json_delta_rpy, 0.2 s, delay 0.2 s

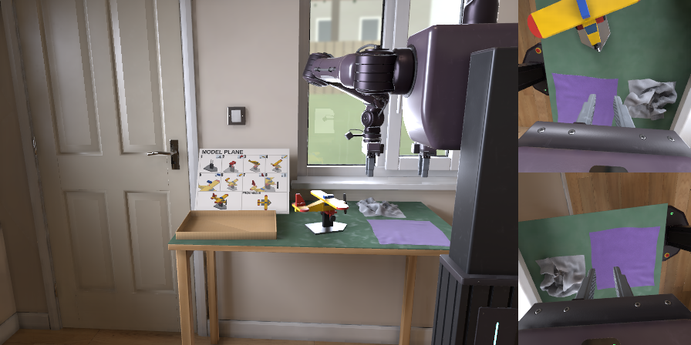R 513 -80 211, -1 0 -100, -100 3 1, 30. L 514 120 212, -1 0 -100, 100 -3 -1, 30. Base. Camera -868 439 514, 97 8 -21, 8 -100 -1

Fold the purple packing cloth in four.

{"right": {"position": {"x": 0.2, "y": 1.0, "z": 0.0}}, "left": {"position": {"x": -0.1, "y": 0.9, "z": -0.1}}, "base": {"forward": -1.0, "left": -4.0, "turn_left": 0.0}}
